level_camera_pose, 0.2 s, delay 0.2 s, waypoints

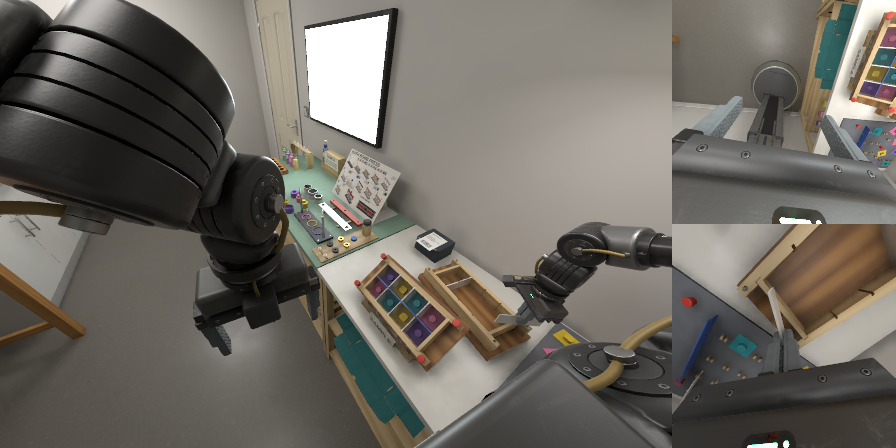R 526 600 346, 0 100 -1, 10 1 99, 2. L -90 302 164, 0 100 0, 91 0 40, 110. Base. Camera 1587, 0 60 80, 100 0 0
R631650336500600499510501599002 L477576291500600500591500540110 B500500500

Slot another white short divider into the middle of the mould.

R621650359500600500477500597000
